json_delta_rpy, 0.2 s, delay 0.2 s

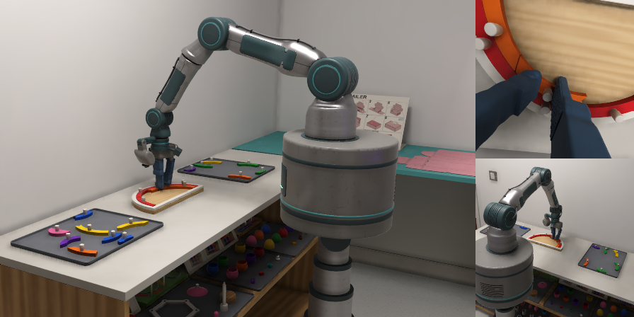R 617 -231 796, -1 0 -100, 50 87 0, 18. Base. Camera 133 1584 1332, 11 -97 -23, -99 -12 2

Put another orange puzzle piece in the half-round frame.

{"arm": {"position": {"x": 0.6, "y": 0.7, "z": 9.3}}}
